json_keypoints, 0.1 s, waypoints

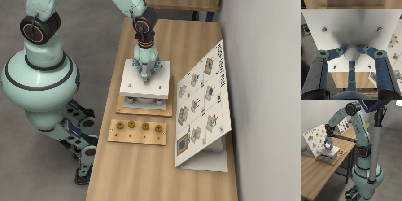R 355 -202 134, 0 -1 -100, 68 -74 1, 33, tips 0 -23 146, 21 13 146, -23 13 146. Base. Camera 160 -1111 1071, 15 62 -77, 98 -22 1
{"arm": {"points": [354.5, -200.9, 254.2, 336.7, -182.5, 134.0, 372.7, -221.8, 134.4], "thumb": [0.0, -23.1, 145.7], "index": [21.1, 12.8, 145.6], "middle": [-22.6, 13.2, 145.8]}, "base": [0.0, 0.0, 0.000]}

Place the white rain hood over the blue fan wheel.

{"arm": {"points": [355.7, -202.4, 251.8, 341.9, -187.5, 131.9, 368.4, -216.5, 131.7], "thumb": [0.0, -15.1, 142.7], "index": [10.6, 6.8, 140.6], "middle": [-12.1, 7.2, 140.8]}, "base": [0.0, -0.1, 0.000]}
